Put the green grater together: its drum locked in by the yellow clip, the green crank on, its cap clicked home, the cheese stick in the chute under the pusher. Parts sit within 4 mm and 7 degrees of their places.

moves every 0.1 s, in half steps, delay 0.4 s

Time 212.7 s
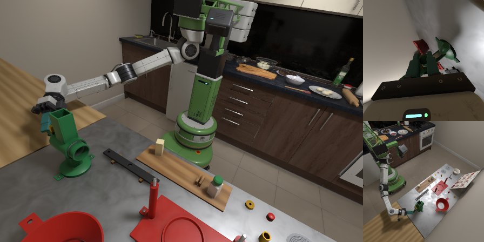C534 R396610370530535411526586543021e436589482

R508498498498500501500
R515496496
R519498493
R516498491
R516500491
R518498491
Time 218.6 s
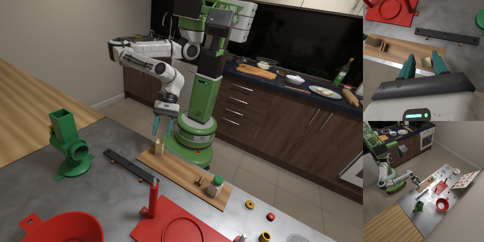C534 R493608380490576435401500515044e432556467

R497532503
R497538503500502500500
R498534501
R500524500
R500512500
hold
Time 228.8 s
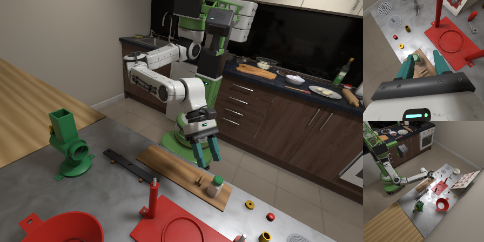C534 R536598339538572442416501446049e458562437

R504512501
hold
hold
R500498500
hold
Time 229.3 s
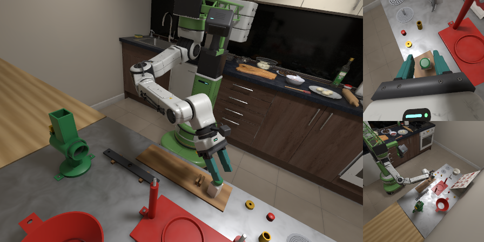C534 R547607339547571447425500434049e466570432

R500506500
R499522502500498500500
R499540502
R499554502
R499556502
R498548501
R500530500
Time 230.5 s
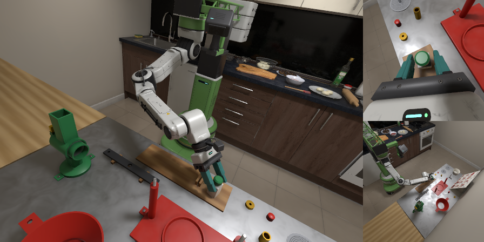C534 R547622339547571448426500433049e467578434

R498500501500500500460
R500500500500500500460
R502500499500500500462
hold
hold
hold
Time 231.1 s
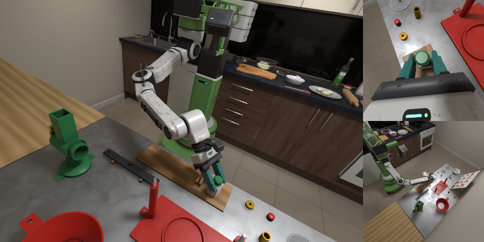C534 R546622339547571448426500433038e467578434

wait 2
R500484500
R498470501
R494460502500504500500
R488460501499508498500
R463448502499516498500
R437438504500524500500
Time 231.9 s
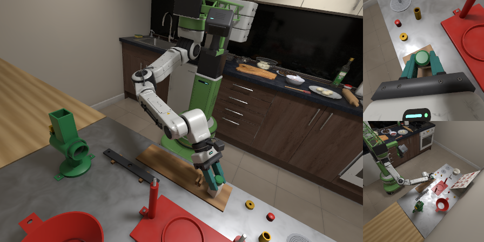C534 R547620339547571448426500433034e467578434

R414430506500528500500
R401432510502530499500
R393436510502530499500
R391440510500530500500
R389442511500530500500
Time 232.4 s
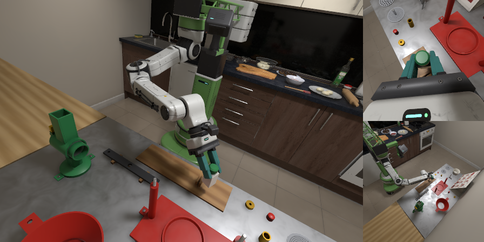C534 R537607340540570441417500444034e461570436

R387444511500530500500
R387446511500530500500
R387446511501530502500
R387446511501530502500
R387450513500530500500
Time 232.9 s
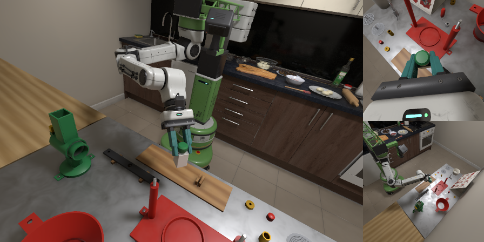C534 R506589343521570432404501471034e444557449

R385448514500532500500
R385448512500532500500
R385450514500530500500
R384452514500530500500
R384452514500530500500
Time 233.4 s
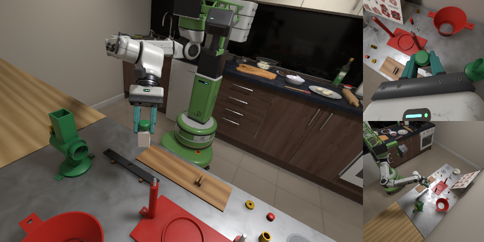C534 R479577347504570429400501495034e437549458

R384452514501532502500
R382454517501532502500
R384458516500532500500e496478516
R392472514500532500500
R408486512501528502500
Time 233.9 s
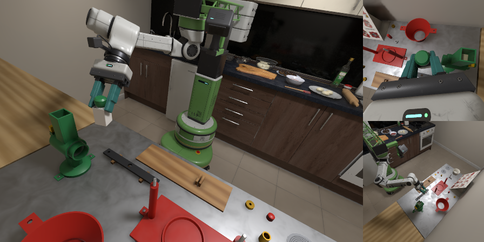C534 R445563351482571432403501526034e432539469

R436502510501520502500
R464518506500514500500
R488528501
R498530501
R501520502
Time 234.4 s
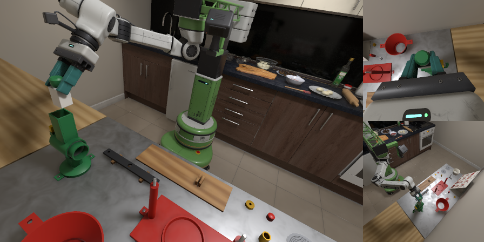C534 R421557355467571438412500548034e432535471

R501508502
hold
hold
R501508502
R501516502
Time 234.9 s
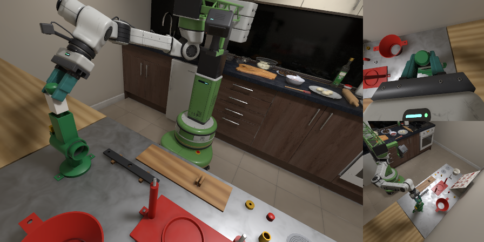C534 R418563356464571439414500551034e431537472

R501526502501502502500
R501532502
R502532499500500500500
R500528500
R500516500
R501506502
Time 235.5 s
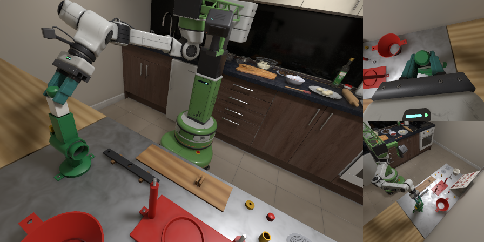C534 R418567356463571440415500552034e430539472

hold
hold
hold
R500498500500500500513
hold
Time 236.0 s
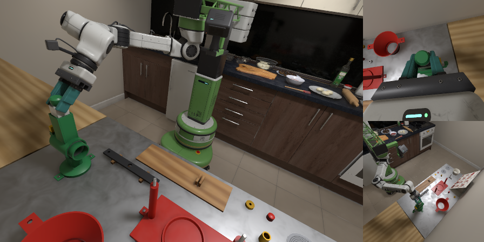C534 R418573356463571440415500552034e430542473

hold
hold
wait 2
R503494503
R507484509
R512468520
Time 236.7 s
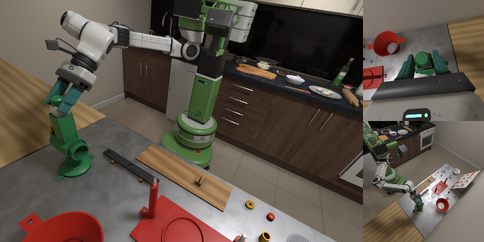C534 R418572356463571440415500552047e430542473

R517452531
R521440538
R522436540
R520444534
R513460525
R509478516
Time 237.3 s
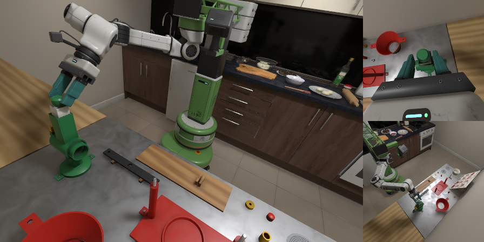C534 R421567360463571440415500552047e429538476

hold
hold
hold
hold
hold
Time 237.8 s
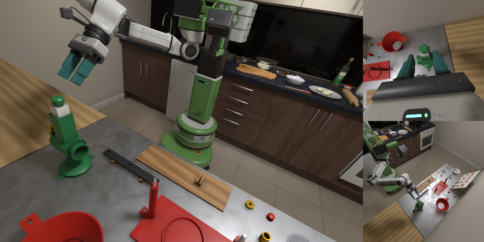C534 R425555367463571440415500552047e429531481

hold
hold
hold
hold
hold
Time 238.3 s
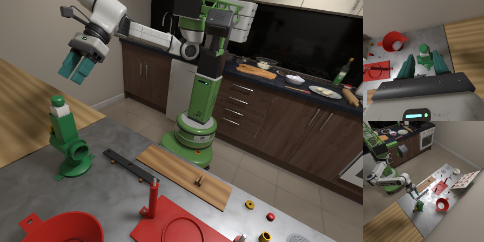C534 R425554367463571440415500552047e429531481

hold
hold
hold
hold
hold
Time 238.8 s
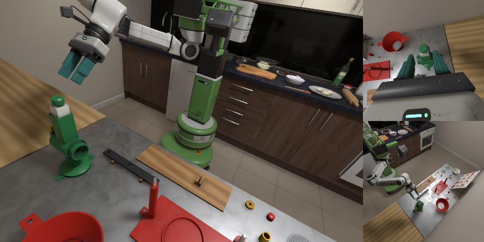C534 R425554367463571440415500552047e429531481

done
